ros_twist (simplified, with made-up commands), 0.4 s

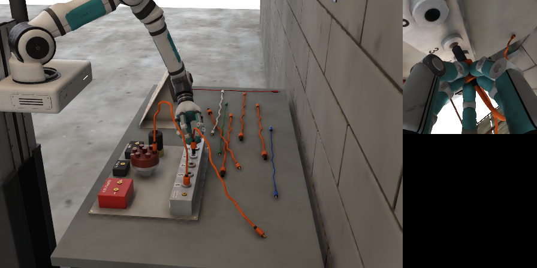R 535 162 125, 25 -71 -66, 17 -64 75, 16, tips 0 -15 145, 13 -5 146, 11 13 146, -11 13 146, -14 -4 147. Base. Camera 702 -1283 832, -9 90 -42, 100 10 0

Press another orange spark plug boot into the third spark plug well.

twist: {linear: {x: -0.001, y: -0.001, z: -0.020}, angular: {x: 0.00, y: 0.00, z: 0.00}}
gripper: {position: 0.001}
thumb: {thumb_x: 0.000, thumb_y: 0.000, thumb_z: 0.000}
index: {index_x: 0.000, index_y: 0.000, index_z: 0.000}
middle: {middle_x: 0.000, middle_y: 0.000, middle_z: 0.000}
ring: {ring_x: 0.000, ring_y: 0.000, ring_z: 0.000}
little: {little_x: 0.000, little_y: 0.000, little_z: 0.000}
cmd_vel: {linear: {x: 0.000, y: 0.000}, angular: {z: 0.000}}
